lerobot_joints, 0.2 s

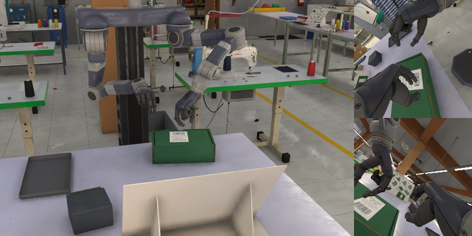R joints 12 -20 -53 114 -90 -45 71, 439 -51 171, 76 -10 -64, 64 -8 77, 38, tips 15 20 125, 23 73 125, 6 74 125, -10 41 66, -21 39 60. L joints 35 92 -107 83 117 -52 -50, 487 89 128, 0 14 -99, -6 99 14, 27, tips 15 -26 124, 24 -69 126, 6 -68 126, -10 -40 66, -21 -39 60. Torso joints 699. Base. Camera 1884 -482 732, -87 33 -36, 35 94 0
{"right_j1.pos": 12.0, "right_j2.pos": -19.6, "right_j3.pos": -52.5, "right_j4.pos": 113.8, "right_j5.pos": -89.9, "right_j6.pos": -44.9, "right_j7.pos": 71.1, "right_grip.pos": 40, "right_thumb_x.pos": 14.8, "right_thumb_y.pos": 20.2, "right_thumb_z.pos": 124.6, "right_index_x.pos": 23.4, "right_index_y.pos": 73.5, "right_index_z.pos": 125.2, "right_middle_x.pos": 6.5, "right_middle_y.pos": 73.7, "right_middle_z.pos": 124.9, "right_ring_x.pos": -9.7, "right_ring_y.pos": 40.7, "right_ring_z.pos": 65.7, "right_little_x.pos": -20.9, "right_little_y.pos": 39.1, "right_little_z.pos": 59.8, "left_j1.pos": 35.1, "left_j2.pos": 92.1, "left_j3.pos": -106.9, "left_j4.pos": 83.5, "left_j5.pos": 116.6, "left_j6.pos": -52.1, "left_j7.pos": -49.6, "left_grip.pos": 28, "left_thumb_x.pos": 15.0, "left_thumb_y.pos": -26.3, "left_thumb_z.pos": 124.3, "left_index_x.pos": 23.8, "left_index_y.pos": -68.7, "left_index_z.pos": 125.6, "left_middle_x.pos": 6.4, "left_middle_y.pos": -68.2, "left_middle_z.pos": 125.7, "left_ring_x.pos": -9.7, "left_ring_y.pos": -40.0, "left_ring_z.pos": 66.0, "left_little_x.pos": -21.5, "left_little_y.pos": -39.0, "left_little_z.pos": 59.8, "t1.pos": 699.1, "forward.pos": 0.0, "left.pos": 0.0, "turn_left.pos": 0.0}

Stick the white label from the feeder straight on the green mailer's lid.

{"right_j1.pos": 11.0, "right_j2.pos": -23.0, "right_j3.pos": -48.6, "right_j4.pos": 117.7, "right_j5.pos": -89.3, "right_j6.pos": -41.3, "right_j7.pos": 69.0, "right_grip.pos": 48, "right_thumb_x.pos": 14.8, "right_thumb_y.pos": 15.0, "right_thumb_z.pos": 124.6, "right_index_x.pos": 23.5, "right_index_y.pos": 78.2, "right_index_z.pos": 125.2, "right_middle_x.pos": 6.5, "right_middle_y.pos": 78.5, "right_middle_z.pos": 124.9, "right_ring_x.pos": -9.8, "right_ring_y.pos": 40.7, "right_ring_z.pos": 65.4, "right_little_x.pos": -21.0, "right_little_y.pos": 39.1, "right_little_z.pos": 59.4, "left_j1.pos": 38.5, "left_j2.pos": 93.2, "left_j3.pos": -105.9, "left_j4.pos": 84.5, "left_j5.pos": 117.0, "left_j6.pos": -53.0, "left_j7.pos": -48.6, "left_grip.pos": 34, "left_thumb_x.pos": 15.0, "left_thumb_y.pos": -22.4, "left_thumb_z.pos": 124.3, "left_index_x.pos": 23.8, "left_index_y.pos": -70.8, "left_index_z.pos": 125.1, "left_middle_x.pos": 6.5, "left_middle_y.pos": -70.7, "left_middle_z.pos": 125.2, "left_ring_x.pos": -10.5, "left_ring_y.pos": -40.1, "left_ring_z.pos": 65.6, "left_little_x.pos": -20.5, "left_little_y.pos": -39.0, "left_little_z.pos": 59.3, "t1.pos": 700.3, "forward.pos": 0.0, "left.pos": 0.0, "turn_left.pos": 0.0}
